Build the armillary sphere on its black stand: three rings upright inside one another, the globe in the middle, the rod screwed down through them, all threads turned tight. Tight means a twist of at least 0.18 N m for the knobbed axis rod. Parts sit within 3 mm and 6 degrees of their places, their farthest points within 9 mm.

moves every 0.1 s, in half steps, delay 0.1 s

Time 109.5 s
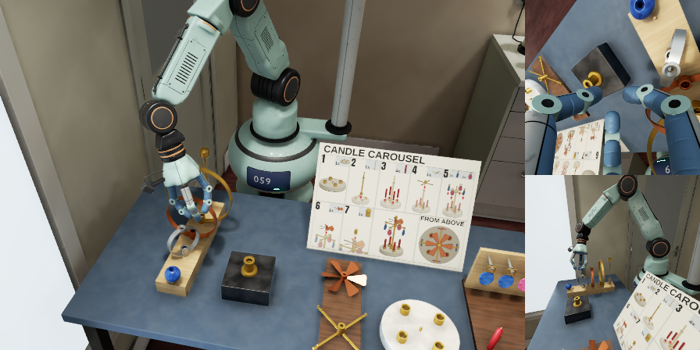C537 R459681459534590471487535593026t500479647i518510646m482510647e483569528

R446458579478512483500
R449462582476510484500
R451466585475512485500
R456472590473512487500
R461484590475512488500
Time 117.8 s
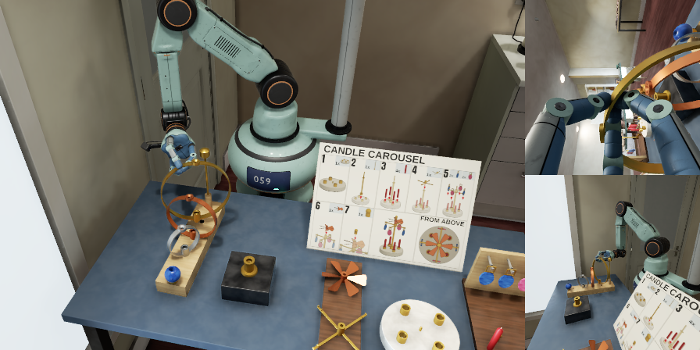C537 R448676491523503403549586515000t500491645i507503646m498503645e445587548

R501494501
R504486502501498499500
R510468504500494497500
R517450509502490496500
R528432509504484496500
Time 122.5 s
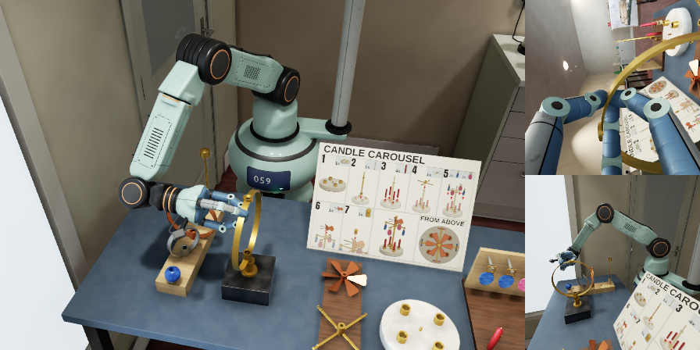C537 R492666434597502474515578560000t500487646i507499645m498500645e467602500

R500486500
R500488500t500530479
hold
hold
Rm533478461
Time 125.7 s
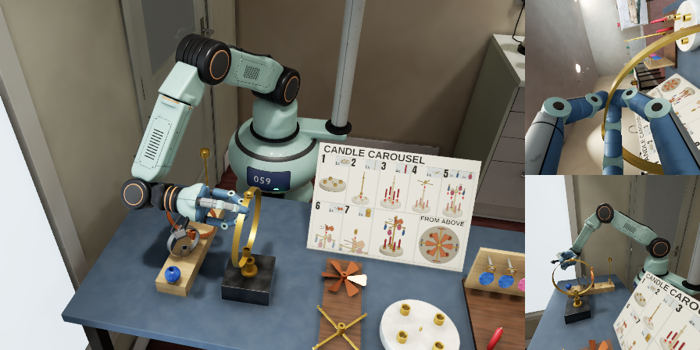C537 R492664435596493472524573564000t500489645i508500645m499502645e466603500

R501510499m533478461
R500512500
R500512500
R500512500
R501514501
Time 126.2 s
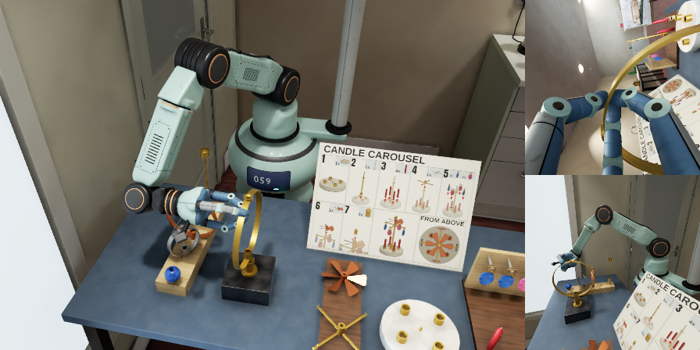C537 R492666434596493472525573564000t500488646i508499645m499501645e466605499

R501516501m533480462
R500516500503500500500
R499514501t500534476m534482463
hold
hold
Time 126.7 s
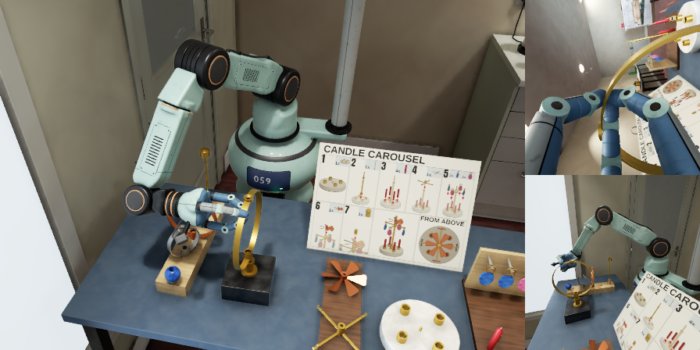C537 R492667434595492471525573564000t500486647i507497645m498499644e466605498

R500504500
R500496500
R501490501
R499486501m533481462
R499488501t500531478m533479462
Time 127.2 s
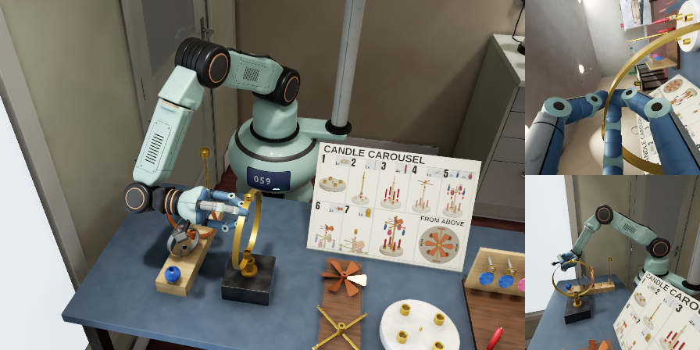C537 R492665435596493471525572564000t500489646i508499645m499501644e466604499

R500494500
hold
hold
R504502502
R506502503
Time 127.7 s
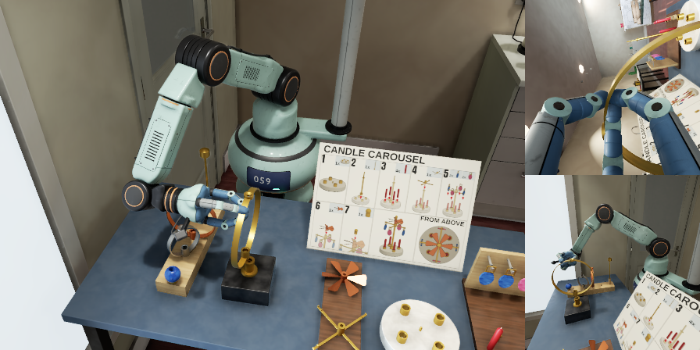C537 R492664434596493471525572564000t500488646i508499645m499501644e467603500

R508502503
R508502503
R507502502
R507502502
R504502502
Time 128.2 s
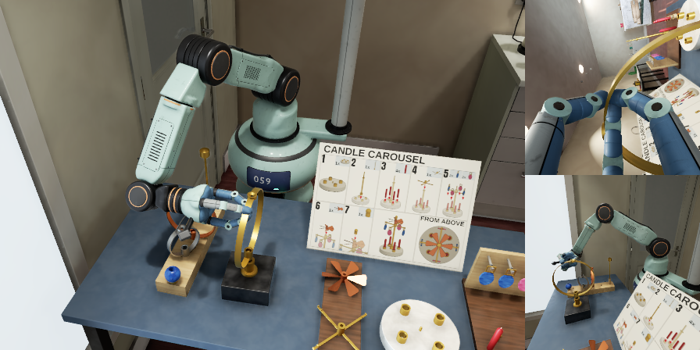C537 R494665435596493471525572564000t500488646i508499645m499501644e468603499

Rm532478461
hold
hold
R501500501
R500502503
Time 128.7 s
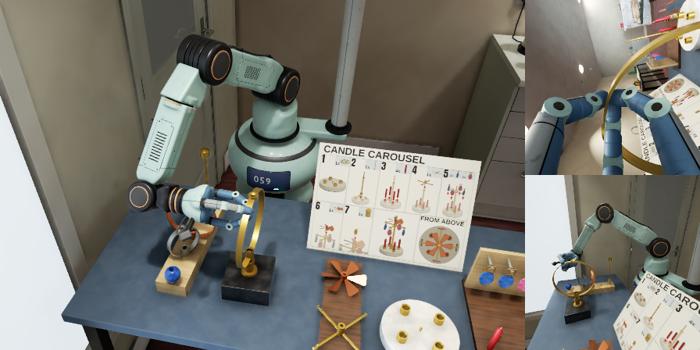C537 R494665435596493471525572564000t500488646i508499645m499501644e468603499

R500504503
R500506500
R500508500
R500508500
R500510500
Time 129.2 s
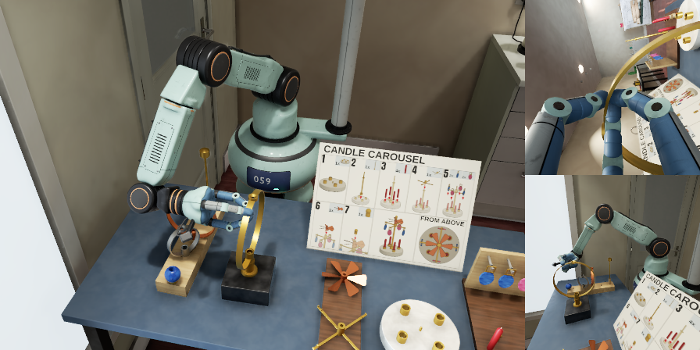C537 R494667435596493471525572564000t500488646i508499645m499501644e467604499

R500508500
R500504500
Rm532478461
R501502501
hold
R499502501
R494504500501500499500
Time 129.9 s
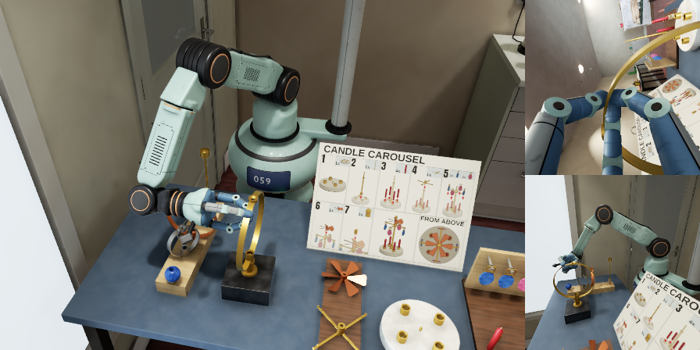C537 R495668436596493471525572564000t500488646i508499645m499501644e467604498

R492506497503500494500m532478461
R490506496504500493500
R489506497503500494500
R493504498502500496500
hold
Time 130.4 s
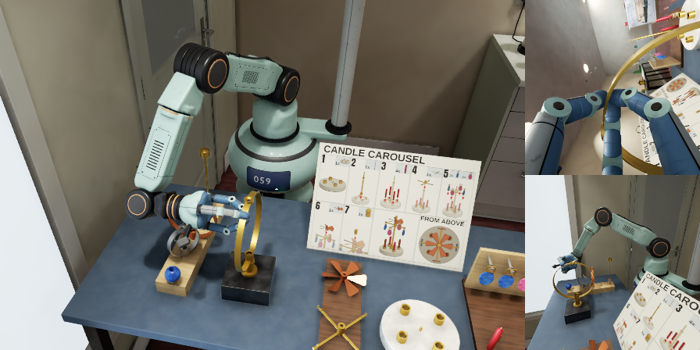C537 R492668435595489472528570565000t500488646i508499645m499500644e466607498

hold
R500504500t500517490i478491484m519487483
Rt500501500i499500500m501500500
Rt500498500i502501500m498501500
Rt500497500i503502500m497503500
Rt500491499i508507500m487508500
Rt500489499i508509500m485508501
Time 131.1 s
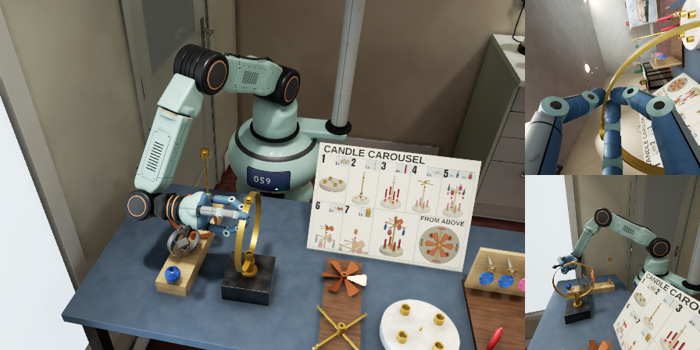C537 R492669435595488471528570566006t500483647i512500646m497502645e465608497

Ri507509501m486507502
Rt500499500m491505502
Rt500503500m493502501
Rt500504500i501502500m494501501
R499500501499500501500
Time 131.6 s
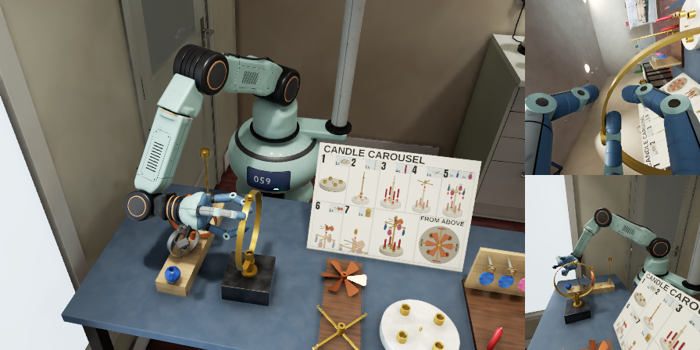C537 R492669435595489471528570566028t500476646i519510647m482512646e465608497

R499500501496500504500i500501500
R500498500493502507500
R500498500488502511500m498498500
R500500500484502515500
R499502499483502517500m499498500
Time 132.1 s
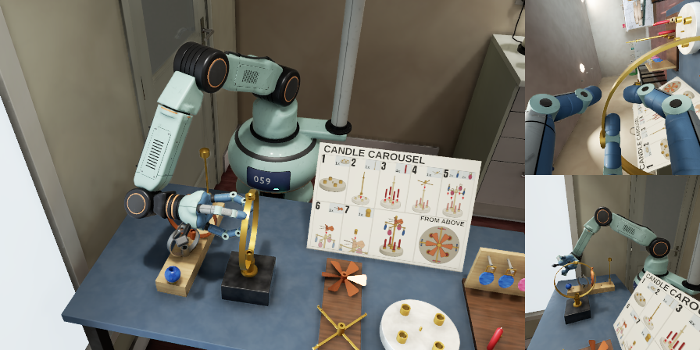C537 R492669435595493471524576560030t500478646i519511646m479512647e466606498

R500500500484502515500m502499500
R500500500487502512500m503500500
R500500500491502508500
hold
hold
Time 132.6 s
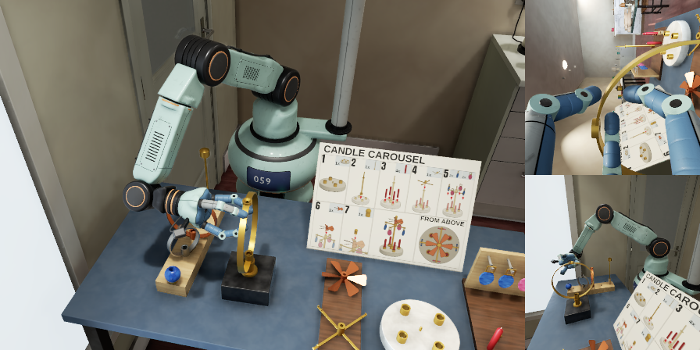C537 R492669435595500470516585550028t500478646i519511647m480511647e466603500

hold
hold
R499500499
R494500500
R487498501
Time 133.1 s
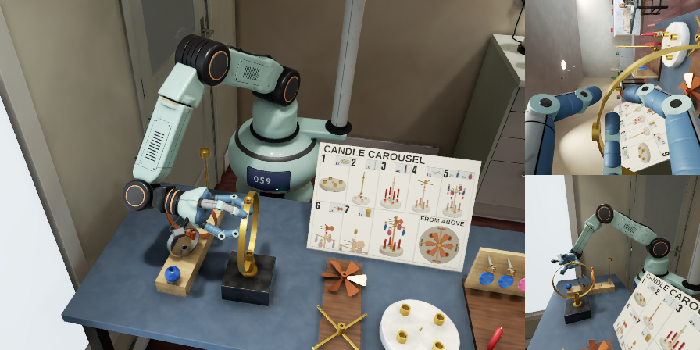C537 R492669434595500470516585550028t500478646i519511647m481511647e466603500

R480498505
R473498509
R461500515500502500500
R451500522501504501500
R444498531504510504500
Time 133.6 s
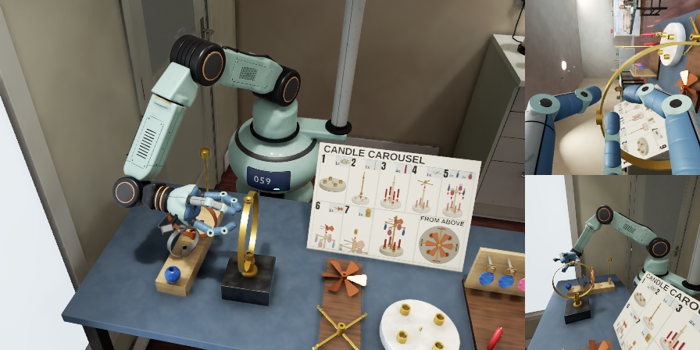C537 R483669438595500468516585550028t500478646i519511647m481511647e462604503

R440496544505516509500
R439498558507522510500
R443500565510526510500
R446502568510530510500
R447504572510532510500
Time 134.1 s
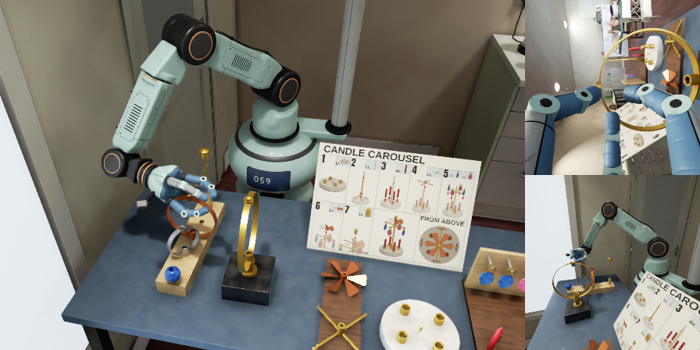C537 R468669450587510452520583552028t500478646i519511647m481511647e457596514

R446508574508532509500
R445512575507532507500
R445514575508534506500
R446516577507534504500
R449524577506534503500
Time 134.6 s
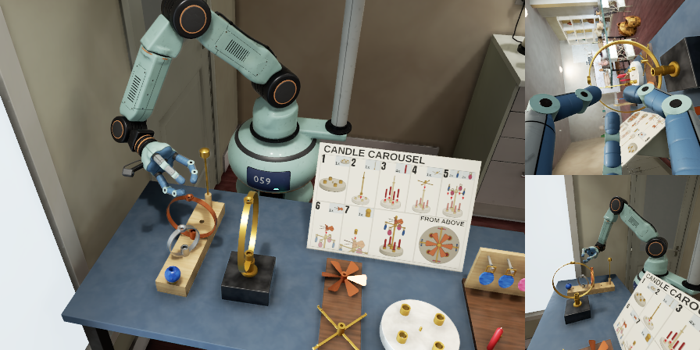C537 R451672472564520426532581549028t500478646i519511647m481511647e453584535

R452532574504532502500
R459544573504530499500
R465556570504528499500
R470568559504526496500
R475578549503522494500
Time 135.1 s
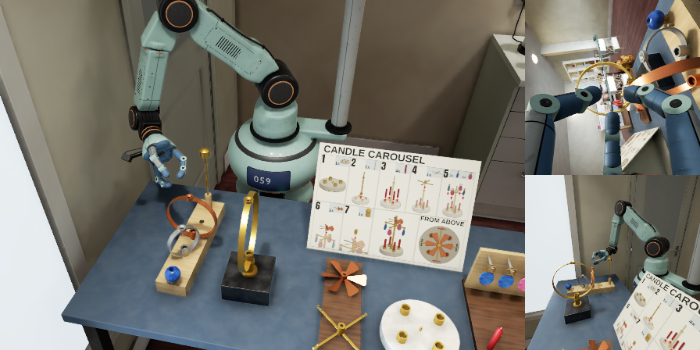C537 R440685491541522412546579541028t500478646i519511647m481511647e443589547

R479590536504516493500
R481594521503512492500
R486590505502510493500
R489584491500508494500
R493568484502504496500
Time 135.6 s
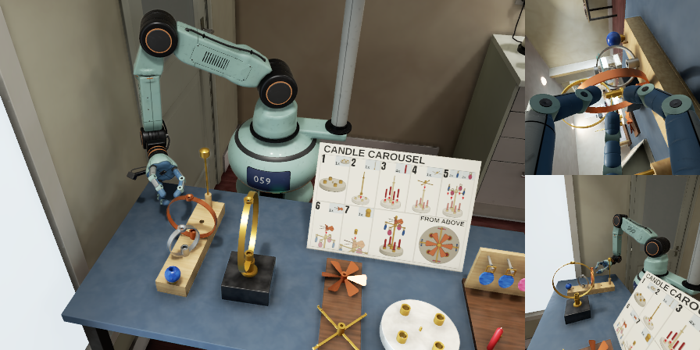C537 R435709495532520408556575536028t500478646i519511647m481511647e429610550

R496550482503504497500
R497530486501502499500
R500514492
R502506496
hold
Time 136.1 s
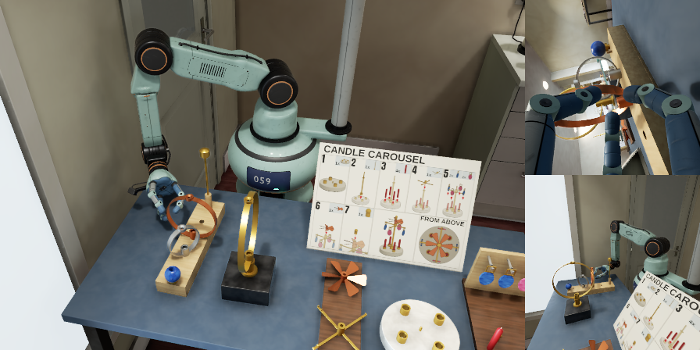C537 R435717492532520407557574536028t500478646i519511647m481511647e426617547

hold
hold
R500500494
R502502487
R503502477501502499500
R502504468
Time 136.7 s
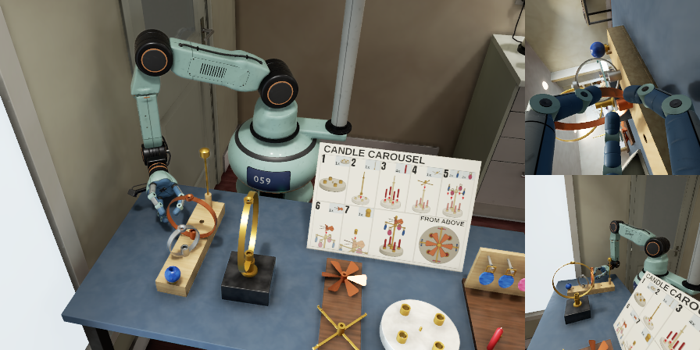C537 R435717490531521407558573536028t500478646i519511647m481511647e426617546

R499504465
R495502466
R492500466
R492500469
R495500469
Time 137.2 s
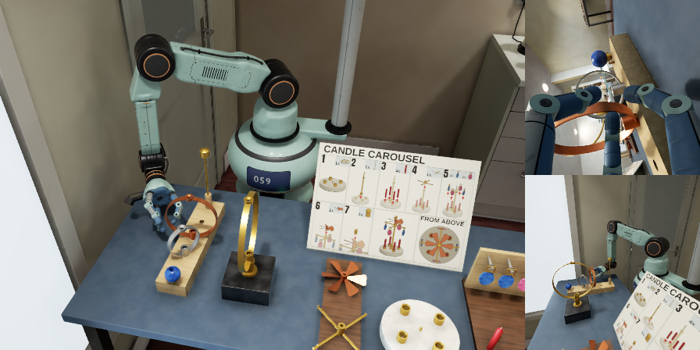C537 R434718480531521407558573536028t500478646i519511647m481511647e429618537

R498498469
R502498470
R503500475
R500500486
R500494500
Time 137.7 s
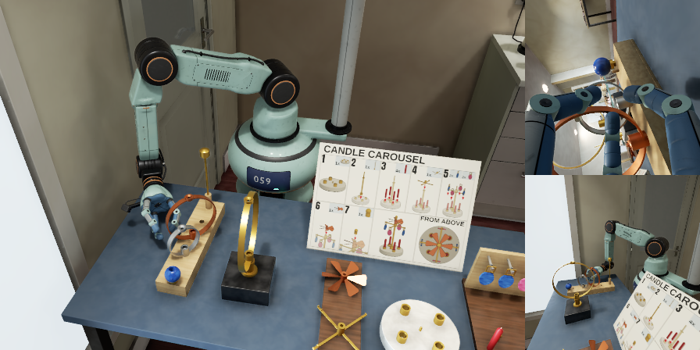C537 R434718473531521407558573536028t500478646i519511647m481511647e430618533

R504480513
R509466521
R518446522
R528434518
R531430515
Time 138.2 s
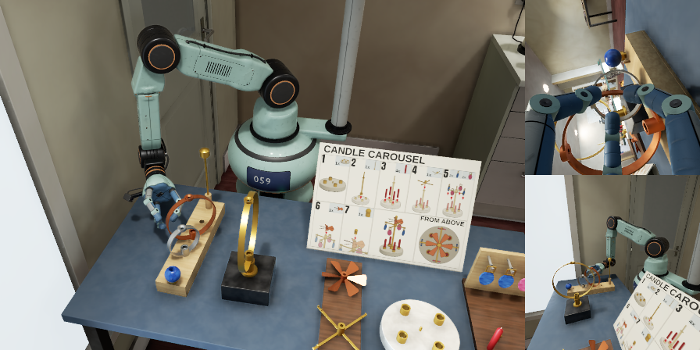C537 R438707478530521407558573536028t500478646i519511647m481511647e434607536

R528436515
R521454510
R511474506
R504490502
hold
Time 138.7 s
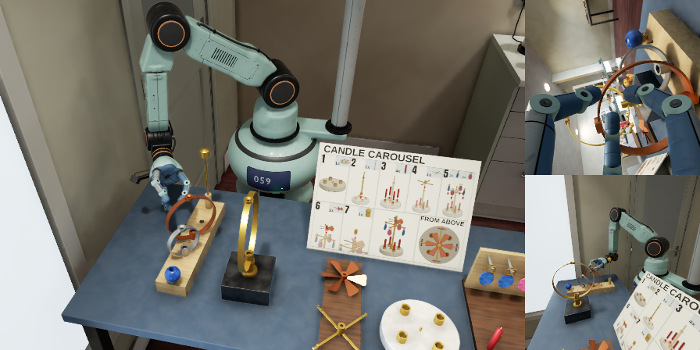C537 R442696480531521407558573536028t500478646i519511647m481511647e440597539

R500500500
hold
R500500500
R502502496
R503502492500502500500
R505504485500504500500
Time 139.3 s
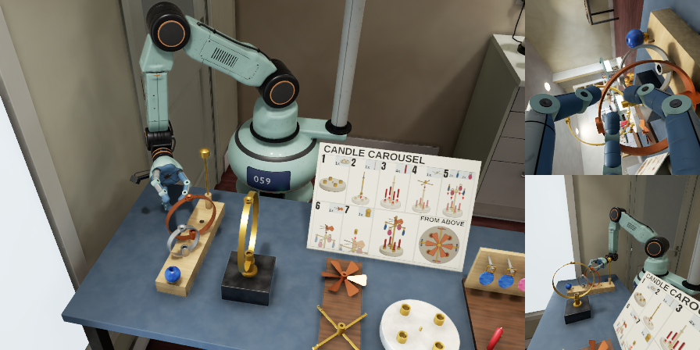C537 R442696479531521407558573536028t500478646i519511647m481511647e440597538

R506506478
R508506473500502500500
R506504475
R506504483
R503502492t500504500i496498500m505497500
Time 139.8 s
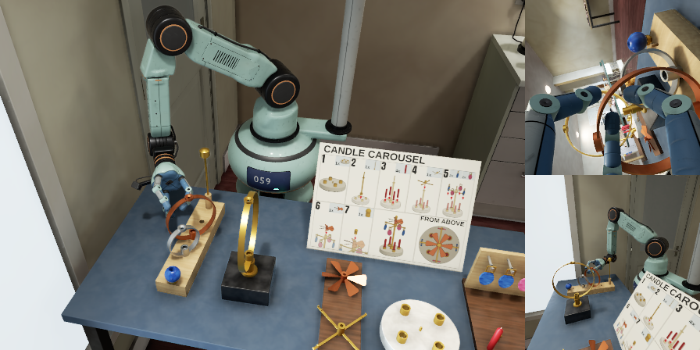C537 R444698473529521407559573535028t500478646i519511647m481511647e441598533

R502498496
R502494496t500504500i496498500m505497500
R503494497t500504500i496497500m505497500
R501494499t500504500i496497500m505497500
R501496499t500504500i496497500m505497500
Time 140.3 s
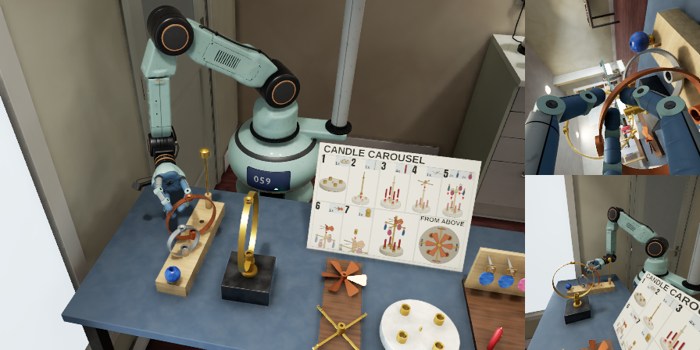C537 R445697472529521407559573535015t500484646i514508647m488507647e442597533

Rt500504500i495498500m505497499
Rt500504500i495498500m505497499
Rt500505500i495498500m505497500
Rt500499500i495497500
Ri495497500m504497500
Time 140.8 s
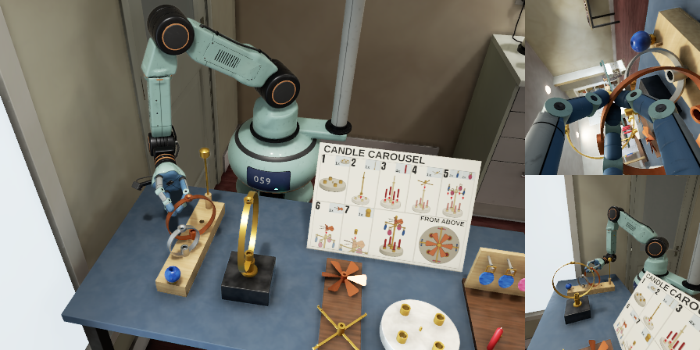C537 R445696472529521407559573535004t500487647i508505647m493505648e442597533

Rt500508496i491494494m509494494
Rt500522488i477486480m524486480
R500498500t500532479i466480464m535480463
Rt500533476i464479461m536479459
R500498500502500496500m536479460
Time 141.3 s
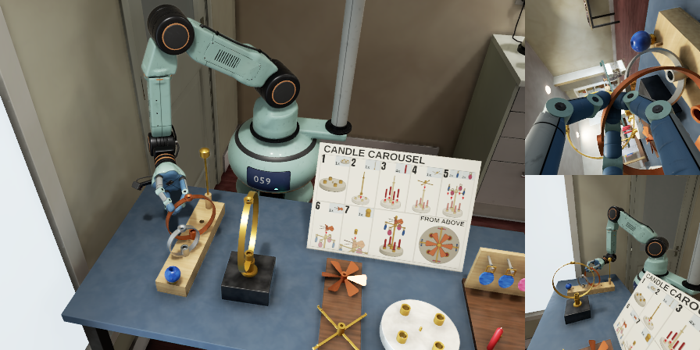C537 R445696472529521407559573535000t500490646i505503646m496503646e443597533

R500496500504500490500m535479461
R500490500506500492500
R500484500503500494500
R500480500
R501478501
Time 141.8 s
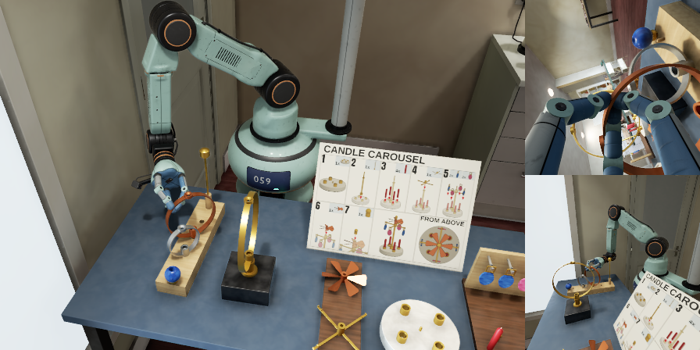C537 R445694472530522407563568537000t500491645i506503646m496504646e444594533

R501482501
R500488500
hold
hold
hold
R500494500
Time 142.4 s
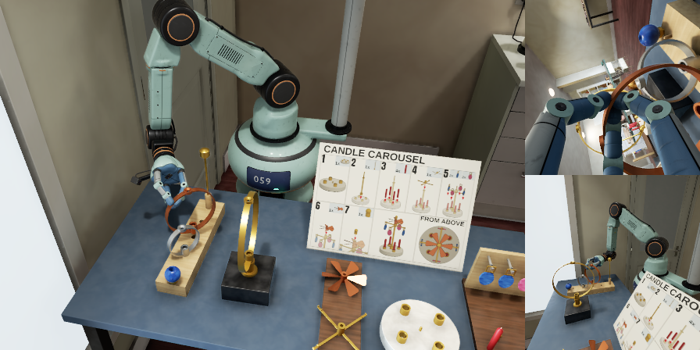C537 R445691472530522407563568537000t500491645i506503646m496504646e446591534

R500486500
R503470500500496500500
R506454500499494501500
R511436495499490501500
R521424488499484501500
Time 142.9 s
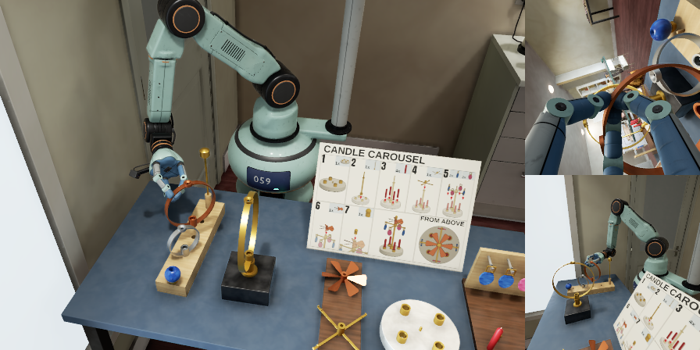C537 R446683472532522408561569538000t500491645i506503646m496504646e450587536

R534426475497480503500
R542436463497476503500
R548458446499474501500
R551480432499474499500
R551500423499478499500
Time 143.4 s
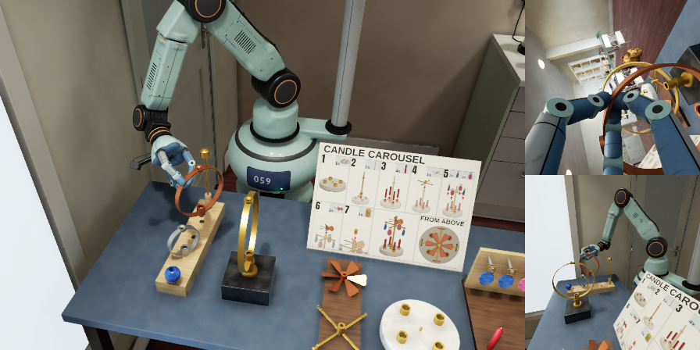C537 R458667460552521417550571550000t500491645i506503646m496504646e464577532

R551514420500480500500
R554522423501484499500
R555522433501488499500
R553518449500492500500
R549514464
